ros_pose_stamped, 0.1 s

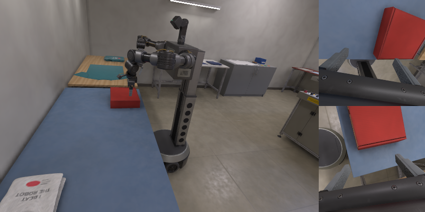R 416 -223 223, 29 35 -89, 95 0 31, 109. L 505 265 233, 0 -34 -94, 1 -94 34, 109. Base. Camera 622 1415 714, -27 -84 -46, -96 24 12
right_pose: {position: {x: 0.4160, y: -0.2227, z: 0.2230}, orientation: {x: -0.667, y: -0.708, z: -0.233, w: 0.012}}
right_gripper: {position: 0.1091}
left_pose: {position: {x: 0.5051, y: 0.2652, z: 0.2333}, orientation: {x: 0.985, y: 0.003, z: -0.001, w: 0.175}}
left_gripper: {position: 0.1085}
base: {forward: 0.0000, left: 0.0000, turn_left: 0.000}

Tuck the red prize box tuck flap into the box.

finished: true
